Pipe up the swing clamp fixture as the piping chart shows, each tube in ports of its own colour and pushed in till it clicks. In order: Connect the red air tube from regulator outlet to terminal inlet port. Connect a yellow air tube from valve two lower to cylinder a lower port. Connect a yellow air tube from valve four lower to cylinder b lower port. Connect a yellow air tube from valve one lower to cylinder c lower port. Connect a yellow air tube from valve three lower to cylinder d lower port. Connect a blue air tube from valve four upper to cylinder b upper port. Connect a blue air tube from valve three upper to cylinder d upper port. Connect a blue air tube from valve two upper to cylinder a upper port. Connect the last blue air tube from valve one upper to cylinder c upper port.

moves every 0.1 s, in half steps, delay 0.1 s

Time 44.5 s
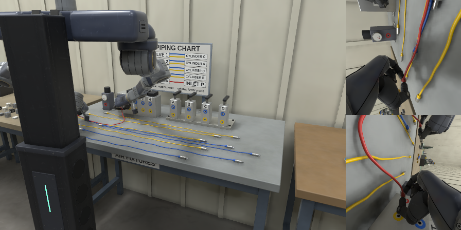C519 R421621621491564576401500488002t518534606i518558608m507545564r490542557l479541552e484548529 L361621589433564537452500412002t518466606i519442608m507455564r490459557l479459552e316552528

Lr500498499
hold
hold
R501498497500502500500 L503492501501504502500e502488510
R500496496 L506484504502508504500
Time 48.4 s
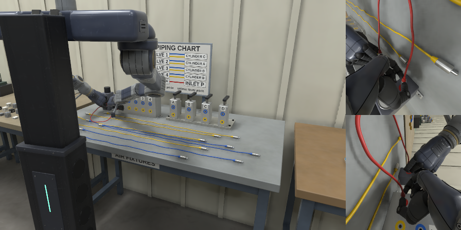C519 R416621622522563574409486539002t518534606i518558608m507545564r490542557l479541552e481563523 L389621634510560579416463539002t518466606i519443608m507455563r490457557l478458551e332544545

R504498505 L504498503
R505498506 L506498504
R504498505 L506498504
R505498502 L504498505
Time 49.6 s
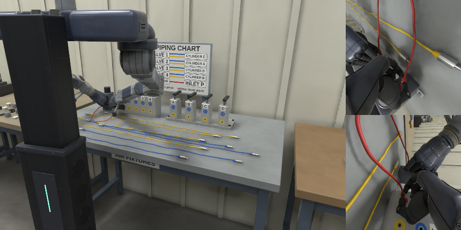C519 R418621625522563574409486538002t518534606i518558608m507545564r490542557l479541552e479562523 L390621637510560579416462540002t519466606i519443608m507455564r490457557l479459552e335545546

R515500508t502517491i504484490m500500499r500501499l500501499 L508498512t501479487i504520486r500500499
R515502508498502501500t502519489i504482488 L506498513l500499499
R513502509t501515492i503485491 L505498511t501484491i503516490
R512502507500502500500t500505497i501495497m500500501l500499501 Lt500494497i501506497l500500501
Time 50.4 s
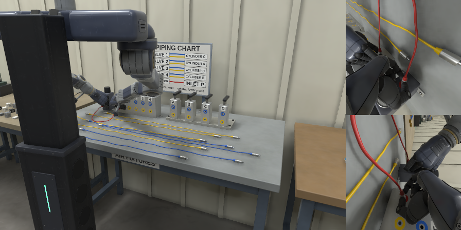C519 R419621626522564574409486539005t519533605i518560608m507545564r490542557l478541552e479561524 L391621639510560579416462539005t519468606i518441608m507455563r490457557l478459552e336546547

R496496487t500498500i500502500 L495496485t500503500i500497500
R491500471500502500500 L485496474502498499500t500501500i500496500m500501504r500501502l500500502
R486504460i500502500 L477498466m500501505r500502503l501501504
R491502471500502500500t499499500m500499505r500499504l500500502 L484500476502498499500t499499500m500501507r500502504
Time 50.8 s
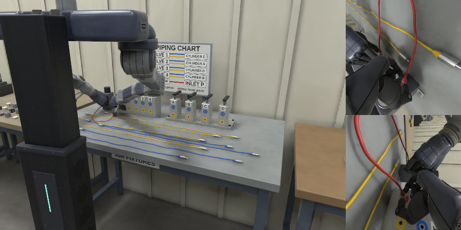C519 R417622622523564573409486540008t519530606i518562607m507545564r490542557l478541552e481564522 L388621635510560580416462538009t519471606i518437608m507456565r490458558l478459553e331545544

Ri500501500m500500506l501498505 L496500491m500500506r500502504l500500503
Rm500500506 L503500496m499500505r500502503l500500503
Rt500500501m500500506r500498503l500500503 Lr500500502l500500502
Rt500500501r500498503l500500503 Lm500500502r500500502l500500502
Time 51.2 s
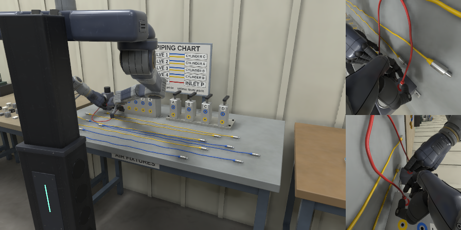C519 R417622620523564573410486541009t518530606i518564607m507544570r490541561l479539556e481564522 L387622633509559580415462538009t518470606i518436608m506457573r490461563l478460557e329545543

Rr500499503l500500502 Ll500500501
R497498493t499505500i500495500r500501503l501499502 L501498493t499495501i500505500m500500501r500499502l501501502
R490498489 L502500486
R490500489 L501502484t500496500i500505500
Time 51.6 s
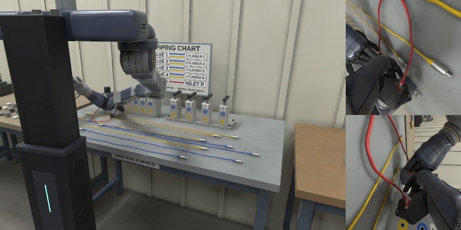C519 R416622620523564573410486540005t517532607i518561608m507544574r491540565l479539559e481565521 L387622633509559580415462538005t517468606i518438608m506457574r490460565l479461559e329545543

Rt500502500i500495500 Li500505500
Ri501495500 Lt500499500i500505500
Rt501502500i501495500 L504498498t500498500i501505500
R503496501t501503500i501495500 L504498500t500497500i501505499
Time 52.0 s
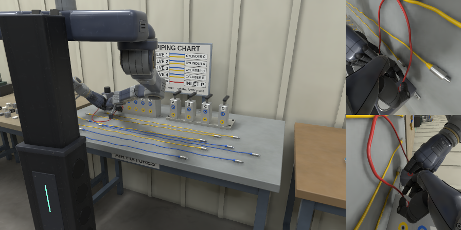C519 R415622619523564573410486540000t517535607i519555608m507544574r491540566l479539559e481565521 L387622631509559580415462538000t518465606i519444608m506457574r490460566l479461560e328545542

R504496505t500503500i500495500 L504496505t500497500
R508496507t500503500i500496499 L506496508t500497500i501505499
R513496509t500504500i501495499 L509494509t500496500
R515496513t500504498i501496498 L510494511t500501500i499500500
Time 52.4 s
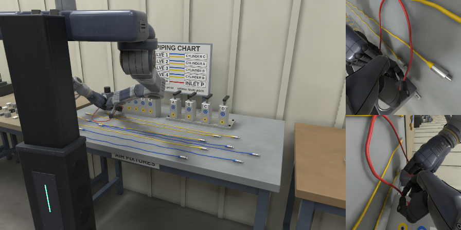C519 R415622620523564574409486540000t518537607i519551608m507544574r491540566l479539559e480564522 L387622632509560580415462538000t518462606i520448608m506457574r490460566l479461560e330545543

R518496514t501512493i502489493m500500498r499500498l500501498 L509494514t500492496i501507496m500500499r500500499l500500499
R518498516t502519487i504482486m500500497r500500497 L508496516t501485491i503514490m500500497r500500497l500500497
R521500517t502521486i504481485m500500497r500500497l501500497 L508496516t502480487i504519486
R519500517t502520487i504481486m500500497r500500497l501500497 L509496518m500500497r500500497l501500497
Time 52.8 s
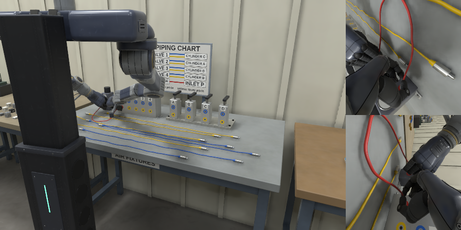C519 R415621620522564574409486540000t518538605i520551606m507544571r490540563l479539557e480564522 L388622633509560580415463538000t519461605i520449606m506457572r491460564l479461558e331545544

R518498518t502520488i504482487m500500497r500500497 L510496517i504518488m500500497r500500497l501499497
R518498518i504482488m500500497r500500497l500500498 L511498515m500500497
R522498518m500500497r500500497l500500498 L507496514m500500497r499500497l500500498
Rm500500497l500501498 L508496516m500500497l500500498
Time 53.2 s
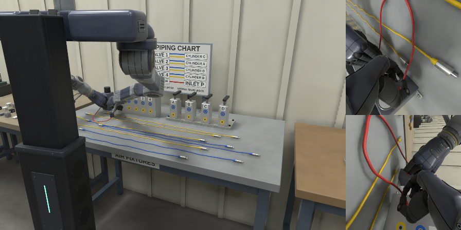C519 R416621621522564574409486540000t518539605i520551606m507544568r490540560l479539554e480563523 L389621634509560580415463538000t519461605i520449606m506457569r491460560l479460555e332545545

R518500514m500500497r500501498l500501498 Lm500500497r500499497l500500498
Rm500500497 Lm500500497l500499498
Rm500501498r499501499l500501499 Lm500500497r500499498
Rm500501498r499501499l500501499 Lm500499498r499499499l500499499
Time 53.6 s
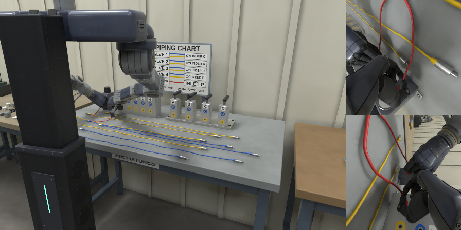C519 R416621621522564574409486539000t518539605i520551606m507545563r490541557l479541552e480563523 L388622634510560580415463538000t519461604i520449606m506456564r490459557l479459552e332545545

Rt502517490i503484490m500501500 Lt501483490i503515490m500499500
R517500512t501507497i501496496m500499504r500500503l501499502 L509494514t500494496i501503496m500501503r500501502l501501502
R513500509t500495502i499510501m499498510r500499504l501498506 L507496510t498506502i498490501m500501507r500501506l501502505
R512498506t499490502i498515502m499499507r500499508l500499504 L505496506501500502500t498510501i498485502m500500506l500501504
R505492497t499489503i498516503m500500503 L502492499t497513504i497485503m500500505r500500504
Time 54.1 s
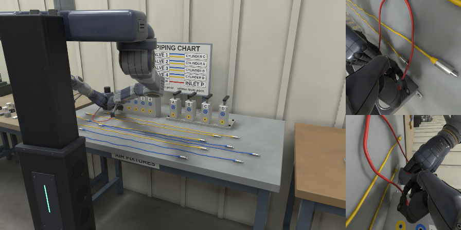C519 R416621622523564573409486540000t520537604i519559606m506543571r490540562l479539556e480563522 L389622634509560580416462538000t520463603i518441606m506457569r490460562l479461556e332545545

R501486488t497487503m500500502r500500504l500500502 L496484491t496513504r500500502l500500502
R499478474501502502500t499496500i499502500m500500503r500500502 L492476484502496499500t496511504i500498500m500500504r500500502
R508470465501506502500 L492470473502494495500t499502501i500501500r500500502l500500502
R524470453498512501500t500502500i500498500l500500502 L494470465503490492500t500498500r500500502l500500502
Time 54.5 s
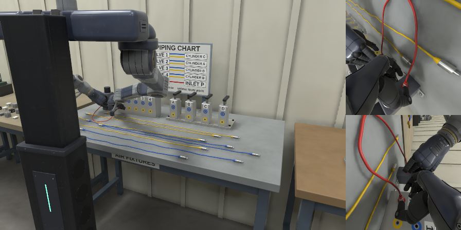C519 R418617618524564573411485543014t517527606i517567608m506543574r490540566l479539558e486563521 L388618632509559580414463536016t516476607i517433608m506457574r490460564l478461558e327541542

R544476444496520502500 L498474463505484487500t501496499r500500502
R562484439496526502500e555520472 L507482463505478482500
R572492437495530504500e553524463 L511488462506476480500
R578496436495530504500e550528456 L512492461506474480500
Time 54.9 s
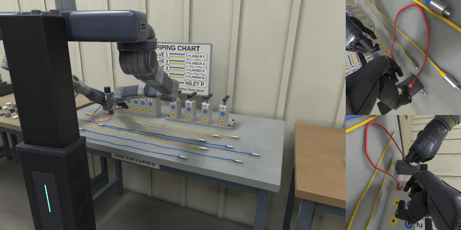C519 R430613605535566566420485558012t517528607i517566608m506543574r490540566l478539559e498568515 L388613624503555583406474521012t517472606i517434608m506457574r490460566l478461559e319539537

R580496435495530503500e546530452 L513494463506474480500
R583498438495530503500e543528451 L515494466507474481500
R588500443496528502500e544524448 L518494472506476484500
R590500448496526502500e544518444 L521496479505480487500
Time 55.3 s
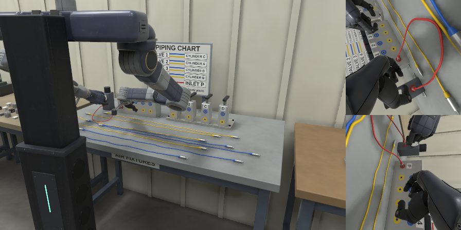C519 R448613591546569555434485574012t517528607i517566608m506543574r490540566l478539559e509574503 L390612617494552585401487501012t517472606i517434608m506457574r490460566l478461559e317537535

R593500453496522502500e543514442 L523498483504482489500
R597500456496520502500e544510439 L524500486503482492500
R597500456496520502500e543506437 L525498488502480495500
R597500456496520502500e540500439 L526498485502482495500
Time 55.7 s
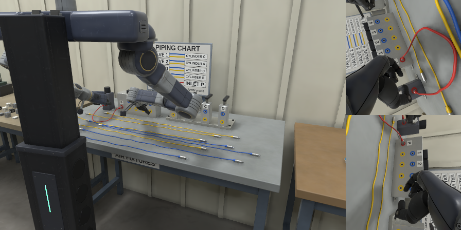C519 R468613581553572546447485583012t517528607i517566608m506543574r490540566l478539559e519576489 L395612614485551585401494486012t517472606i517434608m506457574r490460566l478461559e321536539

R597500456496520502500e537498438 L524498486503482492500
R595500457496520502500e534494437 L524498486503482492500
R595500457496520500500e532490438 L525498488503482492500
R595500457496520502500e529488440 L525498488501482493500
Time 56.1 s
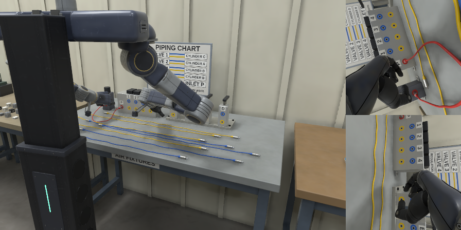C519 R490613572558573536460487591012t517528607i517566608m506543574r490540566l478539559e527575474 L400612612477551583404500473012t517472606i517434608m506457574r490460566l478461559e326539542

R595500457496520502500e526486439 L523500489501480493500
R595498457496520502500e523484440 L523498489501480493500
R595498457496522502500e520482444 L525498488499480494500
R594500455496524502500e517480448 L524498486497478495500
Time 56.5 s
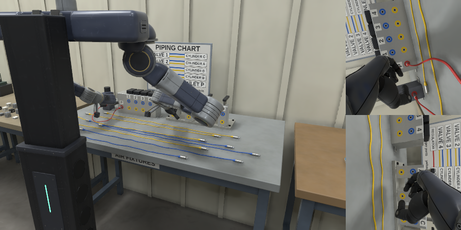C519 R511613562561575525475489596012t517528607i517566608m506543574r490540566l478539559e532572460 L405612609467553578409505459012t517472606i517434608m506457574r490460566l478461559e332544545

R593498458496524502500 L523498489495478494500
R593498458496524502500 L523500489493478494500
R593498458496524502500 L523498489493476494500
R592498456497524504500e510478460 L523498487495476494500
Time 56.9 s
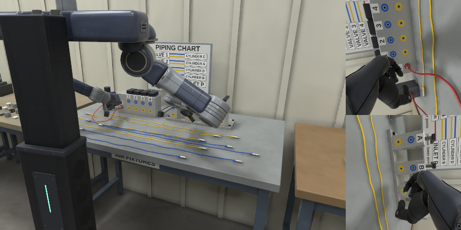C519 R532613552563577512493491599012t517528607i517566608m506543574r490540566l478539559e534568449 L410612607457558569418507443012t517472606i517434608m506457574r490460566l478461559e340548548

R595498457496522502500 L523498487495476494500
R593500458496524502500 L523500489492476493500e545516512
R589500460496524502500 L523500491492476493500
R584500462496526502500 L522502496492476493500
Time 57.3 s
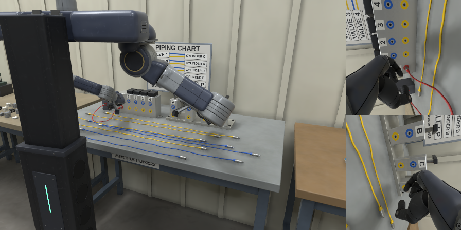C519 R552613543562578499511493599012t517528607i517566608m506543574r490540566l478539559e536563441 L415613604448564557430507429012t517472606i517434608m506457574r490460566l478461559e349552550

R575504467497528504500 L522504500489476492500
R567508473495528504500e506494508 L522506505486474489500
R561510475495528503500e507496519 L522510509485472487500
R552508480496528502500e504502522 L519510513485474487500
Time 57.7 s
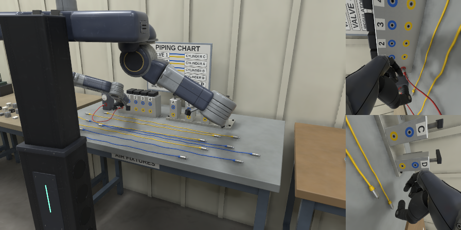C519 R568615536558579483532497595012t517528607i517566608m506543574r490540566l478539559e536562442 L420615605444573539447504416012t517472606i517434608m506457574r490460566l478461559e359556551

R543508484496526502500 L517508512488476488500
R533506486496520502500 L511506510489482492500
R522502490498514501500 L507504506493488494500
R511500495500508500500 L504502503496494497500
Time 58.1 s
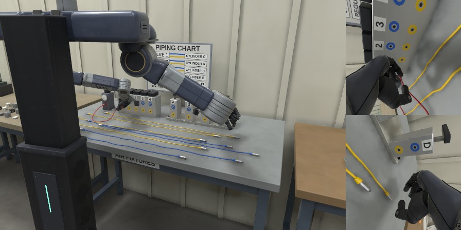C519 R576617532553580472546500589012t517528607i517566608m506543574r490540566l478539559e537563445 L423617607444579524460499409012t517472606i517434608m506457574r490460566l478461559e366557551

R503498496 L499500498499498498500
hold
hold
hold
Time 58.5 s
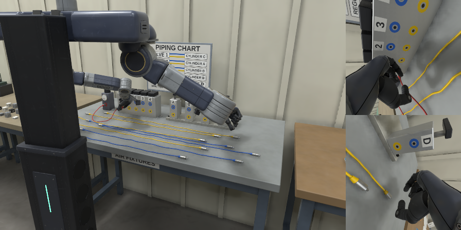C519 R577617532553580472547500588012t517528607i517566608m506543574r490540566l478539559e537563445 L424617607444580523460499408012t517472606i517434608m506457574r490460566l478461559e367557551

hold
hold
R496500500 L496500500
R494500501
R496498500 L496500500
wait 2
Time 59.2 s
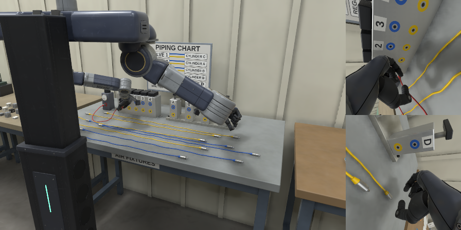C519 R576617532553580472547500588012t517528607i517566608m506543574r490540566l478539559e537563445 L423617607444580523460499408012t517472606i517434608m506457574r490460566l478461559e366557551

R499510498497496493500
R501524497493494486500
R501538497491492480500
R503546496489490477500e493516517
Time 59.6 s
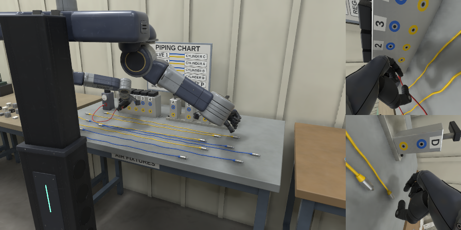C519 R577622532561573470544500590012t517528607i517566608m506543574r490540566l478539559e535566447 L423617607444580523460499408012t517472606i517434608m506457574r490460566l478461559e366557551

R501542497491492480500
R499532498493496486500
R497520499497498493500
R497510499
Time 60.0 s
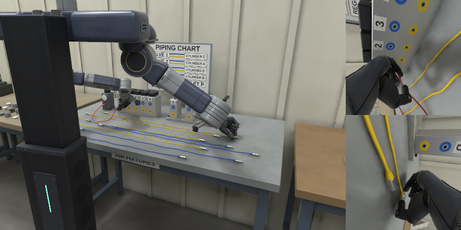C519 R578630532570564469540500592012t517528607i517566608m506543574r490540566l478539559e534568449 L423617607444580523460499408012t517472606i517434608m506457574r490460566l478461559e366557551

hold
Rt501500500
Rt501499500i500499500
Rt501502498i501495498m500500499r500500499l501500499
Rt501506498i501492497m500500497r500500497l501500497
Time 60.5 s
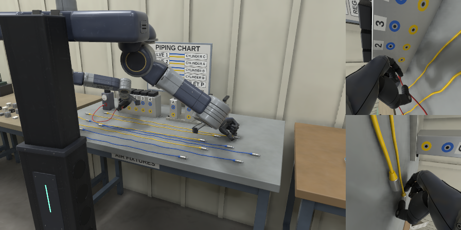C519 R578630532570564469540500592012t517528606i517566608m506543574r490540566l478539559e534569449 L423617607444580523460499408012t517472606i517434608m506457574r490460566l478461559e366557551

Rt501509497i502490496
Rt501508498m500500497r500500497l501500497
R496498497t501506499i501495499m500500497r500500497
R496494497m500500497r500500497l500500498
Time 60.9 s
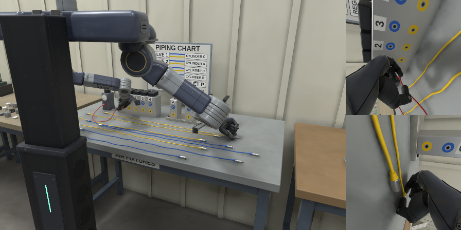C519 R578630532570564469540500592002t517534605i519559605m506543570r490540562l479540556e534569449 L423617607444580523460499408012t517472606i517434608m506457574r490460566l478461559e366557551

R497482499t501506498i501493498m500500497r500500497l500500498
R494468501t500504498i500495498m500500497r500500497l500500498
R490462502t500502499i500497499m500500497r500501497l500501498
R490464502m500500497l500501498
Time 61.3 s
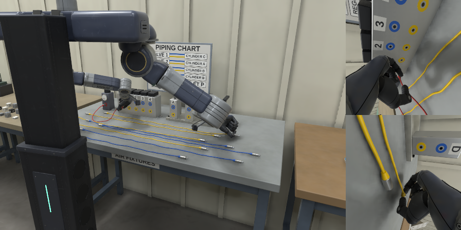C519 R577625533570565469540500592002t518534605i518559606m506543566r490540559l479540553e535567449 L423617607444580523460499408012t517472606i517434608m506457574r490460566l478461559e366557551

R491474500m500501498
Rt500503499i500496499r500501499l500501499
R499496498
hold
